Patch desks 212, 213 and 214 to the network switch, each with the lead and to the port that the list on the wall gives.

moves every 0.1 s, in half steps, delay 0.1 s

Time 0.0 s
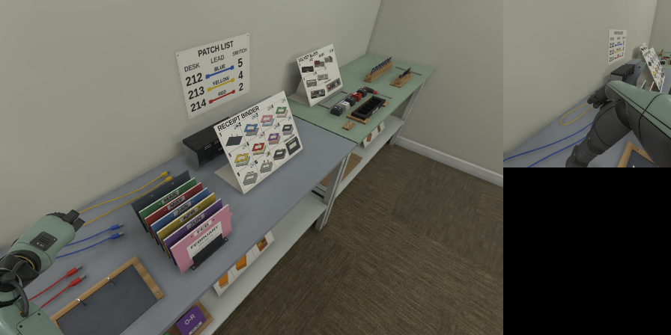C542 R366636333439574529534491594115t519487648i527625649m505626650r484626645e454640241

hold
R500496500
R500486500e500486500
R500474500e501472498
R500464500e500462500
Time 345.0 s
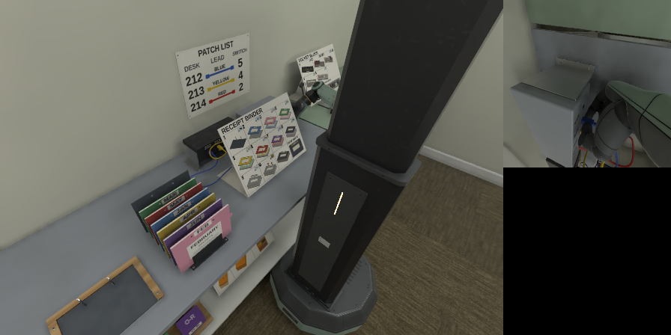C542 R533670546404501471499600505001t522541628i524567631m508555575r486552567e604617476

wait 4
R501502498t501510495i502489494
R500502500t501500500i500499500
Rt500499500i500501500
hold
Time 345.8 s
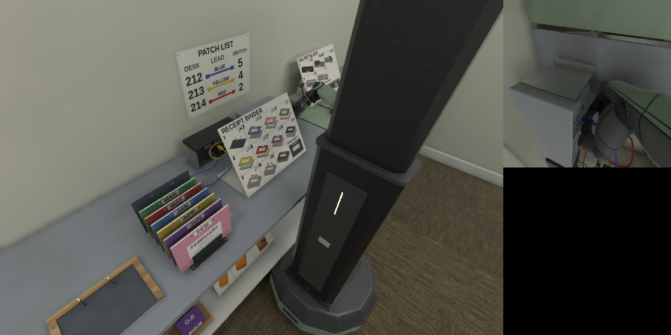C542 R534670546404501470499600505002t522540628i525567631m508555575r486552567e604617476

Rt500499500i500502500
R502500497
R516500488t500496500i499505500m500500501r500500501
R533500477501500498500t500491500i499510499m500499506r500498506
R543496472508500493500t500489500i499512499m500497509r500497508
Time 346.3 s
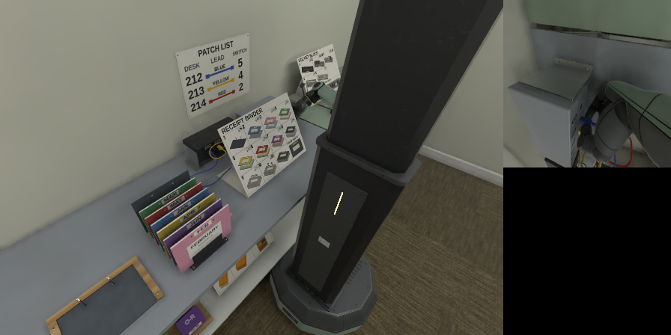C542 R535670545404501471499600505006t522537628i524570631m508555575r486551567e605618474

R546494471515500485500t500492501i499510499m500498509r500497508
R534492480524498477500t500498500i499505500m500500507r500499506
R519490490533498470500t500502500m500501505r500500504
R509488496537498466500r500500503
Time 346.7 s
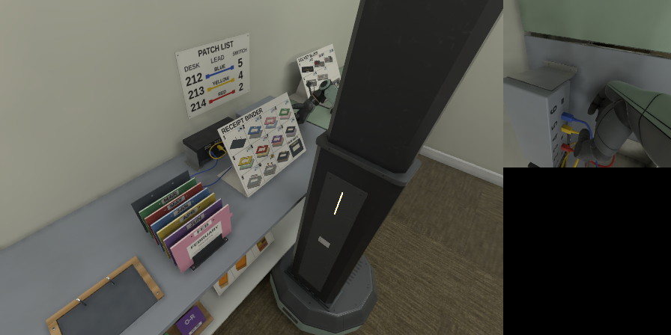C542 R544670539405516472511598517021t522527629i523583630m508552586r487548577e608625461

R505488498539500462500m500500502
R505488498539500462500r500500501
R505486498541500463500
R504476497541500463500
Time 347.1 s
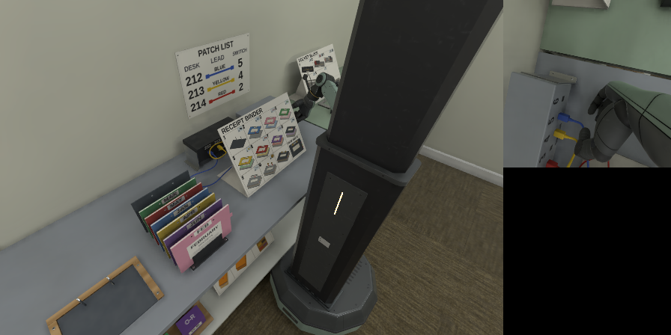C542 R547669539415549481538582543019t522529628i523583630m508553589r487548580e606629450

R500464496539500462500
R497440494535500467500
R494414494529500473500
R493406496520498481500
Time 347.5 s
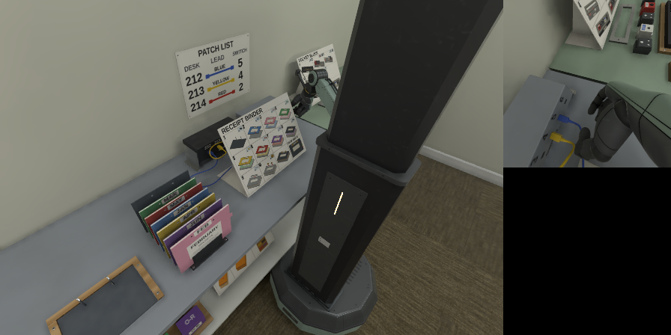C542 R548661539432574499557553563019t522530628i523583630m508553589r486548580e604631441

R494410499513498489500
R496430500
R497452501
R499474502
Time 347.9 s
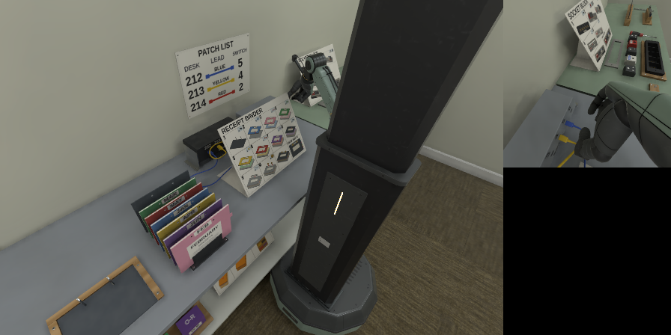C542 R548643538440580508561539569019t522530628i523583630m508553589r486548580e601630444

hold
hold
R498500499
hold
hold
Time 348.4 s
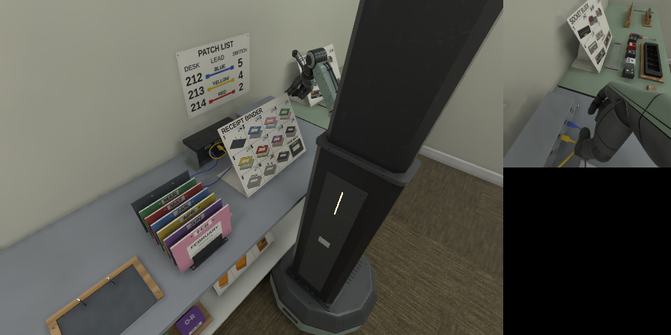C542 R548639538440580507561540569019t522530628i523583630m508553589r486548580e600630446

R479492493502492497500
R454486483505480491500
R431478475507470488500
R414474470510464487500
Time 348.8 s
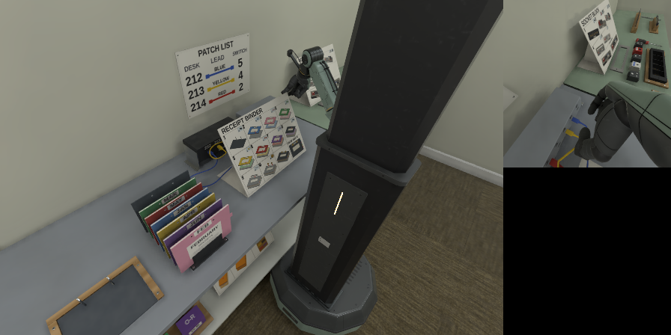C542 R541638536443582503555535576019t522530628i523583630m508553589r486548580e597629447

R403472464511460485500
R402474461509458484500
R404482455509456484500
R407492450512454484500
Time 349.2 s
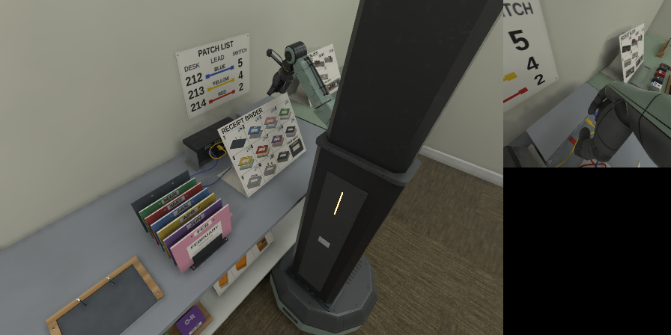C542 R520632528455589493532523592019t522530628i523583630m508553589r486548580e588626449

R409502442512452484500
R414510436511452485500
R419516436511456485500
R427518438510458487500
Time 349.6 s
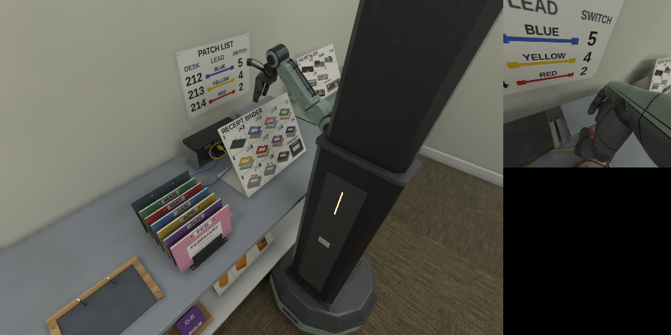C542 R500633514471595487499513599019t522530628i523583630m508553589r486548580e579624448

R442516452508466491500
R463510468504478493500
R484504484502490497500
hold
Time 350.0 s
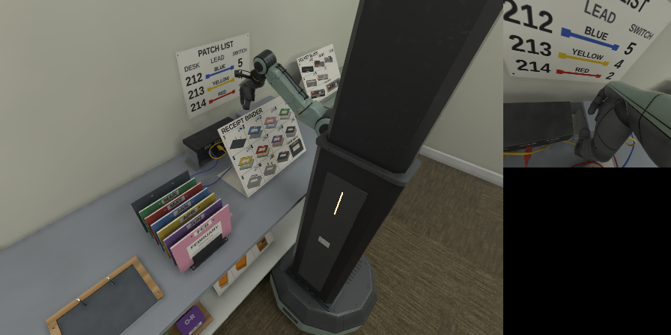C542 R489636505482598487478509597019t522530628i523583630m508553589r486548580e574623445

hold
hold
R500500500
hold
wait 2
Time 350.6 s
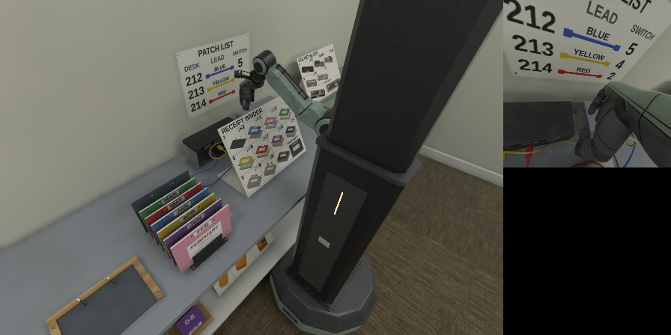C542 R489637505482597487478509597019t522530628i523583630m508553589r486548580e573623444

R503482504503500504500t500496500i500504500
R504460505506500506500t499493500i499507500
R507440508507500508500t498490507i498510506
R508424511509500509500t497490512i498508510
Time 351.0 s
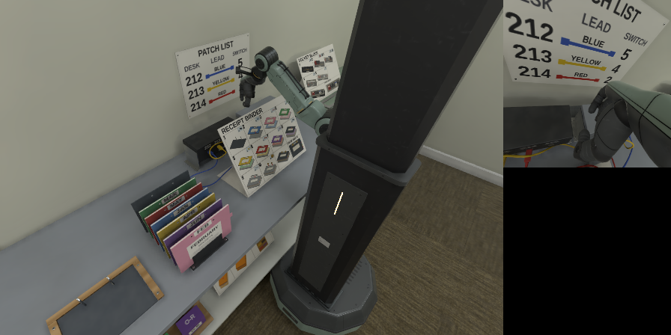C542 R490631506479597490478505597027t522524629i522588631m508553589r486548580e573622444

R509416512512500511500t496493512i498505510
R510414510512500511500t497496507i499504507
R508416511509500512500t499498503
R506424510509500512500t501499501i500502502
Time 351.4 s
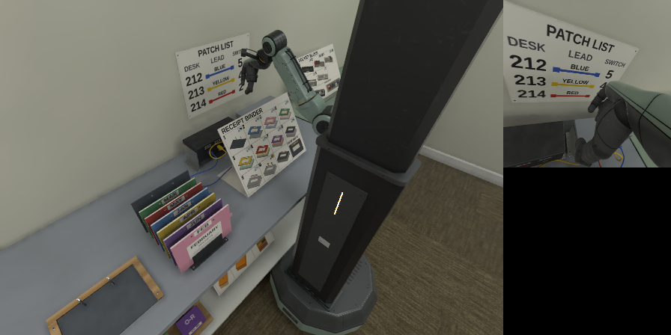C542 R491611509470595499478495597040t518515642i520597643m508553589r486548580e571621447

R507442508508500507500
R503460506504500505500t501499500
R501482503
R502496501502500501500
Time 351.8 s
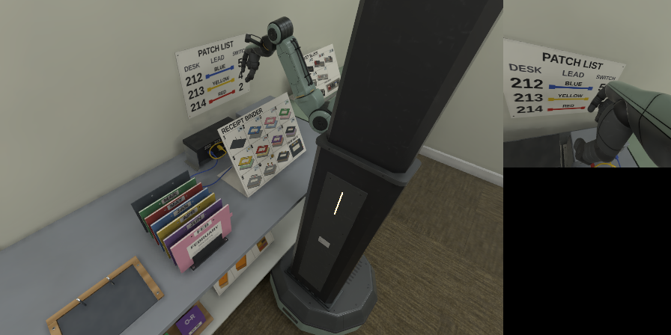C542 R492600511465594503479489597042t519514643i520598644m508553589r486548580e568618450

hold
hold
hold
hold
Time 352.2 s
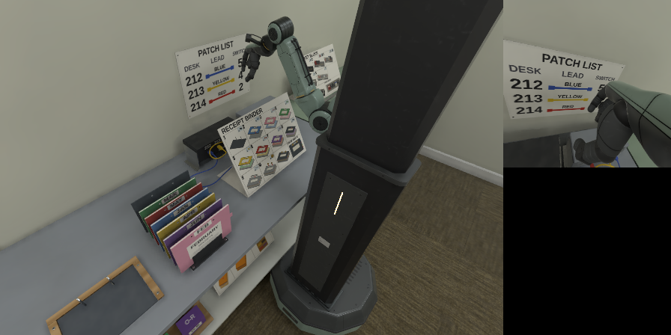C542 R492600511465593504479488597042t519514643i520598644m508553589r486548580e568618450

hold
hold
hold
hold
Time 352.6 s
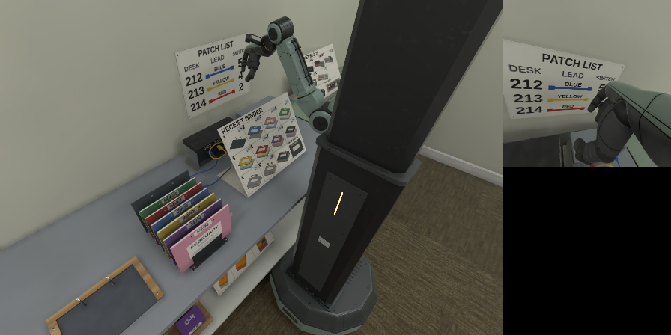C542 R492600511465593504479488597042t519514643i520598644m508553589r486548580e568618450

hold
hold
hold
hold
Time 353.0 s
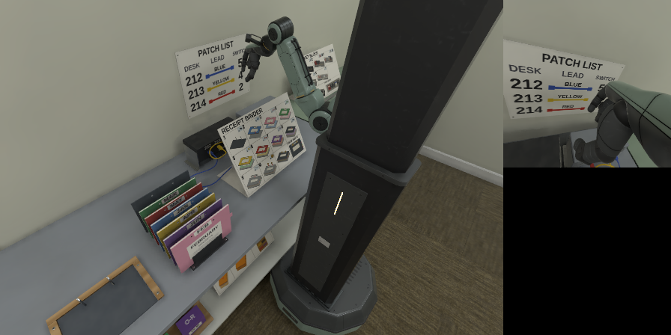C542 R492600511465593504479488597042t519514643i520598644m508553589r486548580e568618450

done
